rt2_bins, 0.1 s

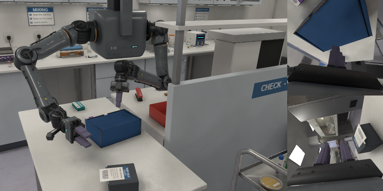R 622 -390 192, 95 32 -7, -7 -2 -100, 32. L 311 -134 174, 39 -27 -88, 57 82 0, 0. Base. Camera 1504 -616 725, -82 44 -36, 46 89 3

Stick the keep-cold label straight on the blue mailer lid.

0 130 129 120 128 128 128 168 128 128 128 128 128 128 255 128 128 128
